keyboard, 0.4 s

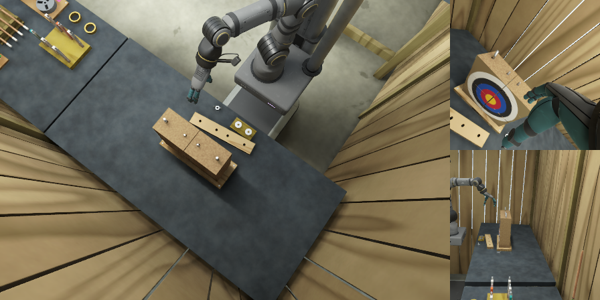R -71 919 378, 1 100 0, -59 0 -81, 76, tips 12 -5 105, 18 83 106, 4 84 106. Base. Camera 1296, 0 98 19, 100 0 0

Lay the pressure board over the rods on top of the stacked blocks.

> d4 s3 B 2 76 -0.2
